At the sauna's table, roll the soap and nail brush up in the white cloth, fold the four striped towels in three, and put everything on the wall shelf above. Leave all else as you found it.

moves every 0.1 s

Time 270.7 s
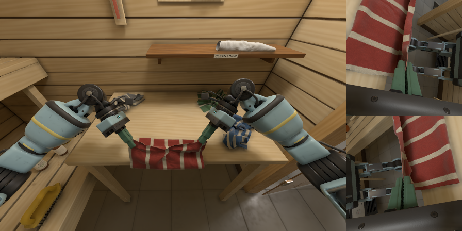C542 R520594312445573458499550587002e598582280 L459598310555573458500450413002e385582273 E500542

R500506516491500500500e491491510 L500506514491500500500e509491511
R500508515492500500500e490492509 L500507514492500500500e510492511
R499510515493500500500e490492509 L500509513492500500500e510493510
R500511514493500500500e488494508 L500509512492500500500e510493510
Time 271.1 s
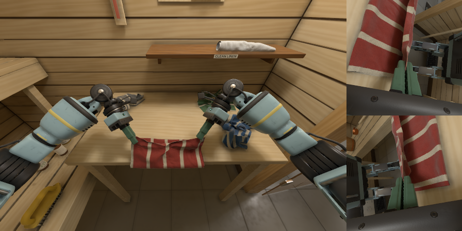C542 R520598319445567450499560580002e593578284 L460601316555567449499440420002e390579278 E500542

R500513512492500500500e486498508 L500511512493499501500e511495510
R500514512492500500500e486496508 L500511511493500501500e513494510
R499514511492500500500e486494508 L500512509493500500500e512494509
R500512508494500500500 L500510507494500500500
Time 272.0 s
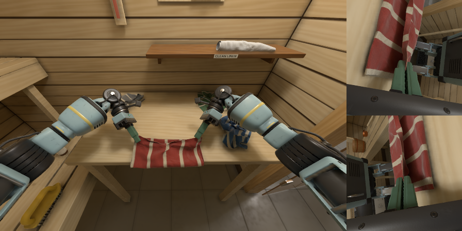C542 R520606325445559441499570571002e584576288 L459608321554559441500429429002e398576284 E500542

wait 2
R500502502499500500500 L500502501499500500500
R501504503498500500500 L500504502
R501507505498500499500 L500506504498500500500
R501509506498500499500 L499507505497500500500
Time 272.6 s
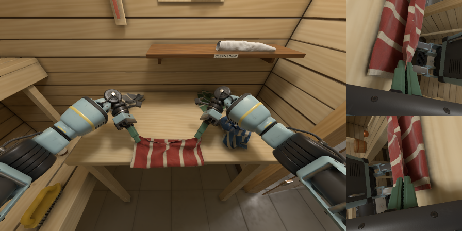C542 R520607326446558440500572570002e582576289 L459609322555558440500428430002e399577284 E500542

R501509506497500500500 L499507505
R501508505497501500500 L499507505498499500500
R500507504 L500506504498500500500
R501505503499500500500 L500504503e505496503
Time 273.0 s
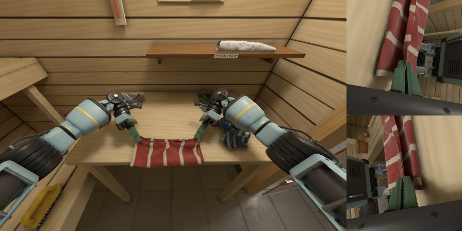C542 R521611328445556438500574567002e578576290 L459612324555556438500426433002e403577286 E500542

L500502501
hold
hold
hold
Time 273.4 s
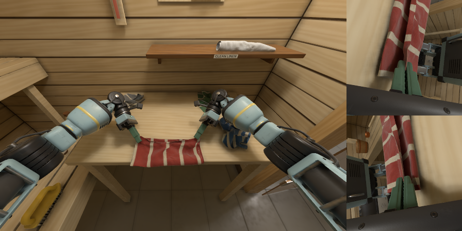C542 R521612329446556438500574567002e577576290 L459613324555556438500426433002e403576286 E500542

R500500500500500500520 L500500500500500500520
hold
hold
hold
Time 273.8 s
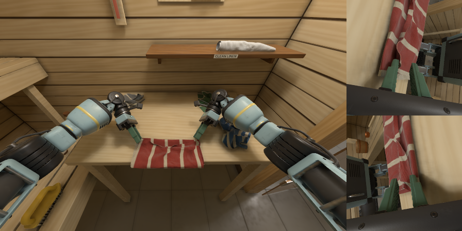C542 R521612329446556438500574567022e577576290 L459613324555556438500426433022e403576286 E500542

hold
hold
R503498505 L496497506
R506495510 L493494511
R507493512 L491492514
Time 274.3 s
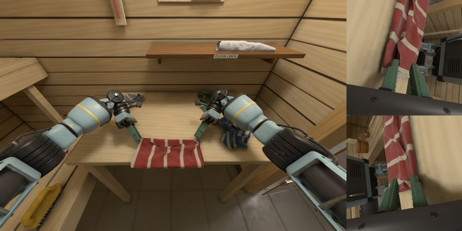C542 R522611331445556438500574567022e575574292 L457612327555556438500426433022e405575288 E500542

R507494511500500500503 L491492513499500501503e511483509
R507494511500499500500 L491492513
R506494510 L492493513
R504496506 L495496508
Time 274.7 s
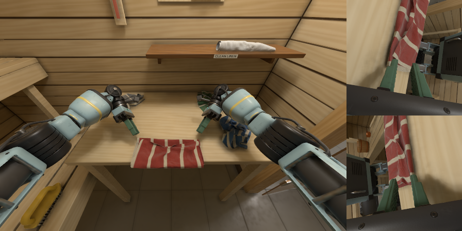C542 R525608336446556437500575567025e567568295 L454608332554556437500425434025e411568291 E500542

hold
hold
hold
R500498500504500500500 L500499499504499500500
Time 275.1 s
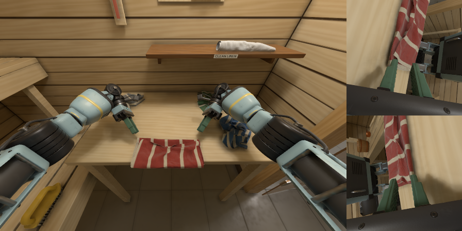C542 R526607336446556437500574567025e566567295 L453608333554556437500425434025e412568292 E500542

R499496498508501500500e537504494 L501496497508499500500
R500493494512501500500 L501493495512500500500
R500492492514500500503 L501492494515500500503
R499492492516500500500 L501492495516500500500
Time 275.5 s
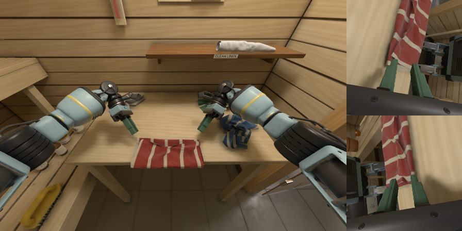C542 R526605334446565447500563578028e583568291 L454606331554566448501437422028e399568287 E500542

R498492492517501500500 L501492495517500500500
R499492492518501500500 L502492494517500500500
R499492492518500500500 L502493494518500500500
R499493493517500500500 L502494494518500499500
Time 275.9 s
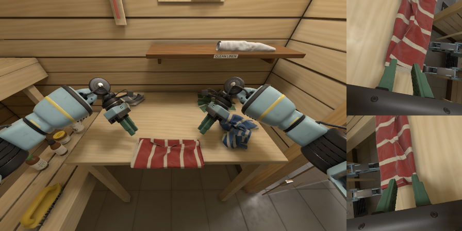C542 R525602331446577466500540592028e597568285 L454602329554577467501460408028e387567281 E500542

R499495493517500500503 L501494494517500499503
R499496493517500500500 L501495495517500500500
R499495493518500500500 L501495495517500500500
R499496494518500500500 L501497494517500500500
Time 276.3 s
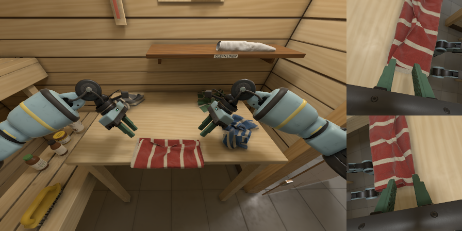C542 R524600327446583488500515599031e607568279 L455600327554583488501485401031e378567274 E500542

R499497494517500500503 L501498494518500500503
R499499494517500500500 L501498495518500500500
R500500494517500500500 L501499495517500500500
R500500495518500500500 L501500495517500500500
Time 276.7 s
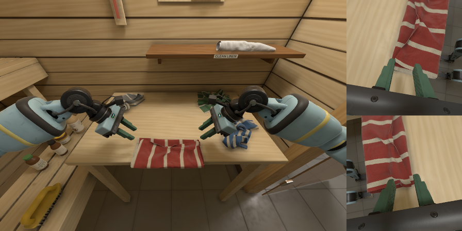C542 R524599325446583510500489599034e614568273 L455599324554583510501512401034e371567266 E500542

R499500495518501499503 L501501495517500500503e486498483
R499501495517501499500 L501501496518500500500
R499502496517500500500 L501501496518500500500
R500502496517500500500 L501502495517500500500
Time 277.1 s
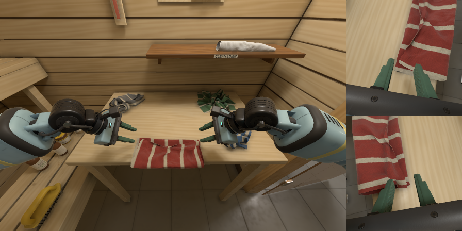C542 R524600323446578531500463593037e619569267 L456600322554578532501538407037e365567259 E500542

R499502496518500500504 L501502495517500500504
R499502495518500500500 L501503495517500500500
R500503495517500500500e507506487 L500503494517500500500
R500503494517500499500 L500503494518500500500
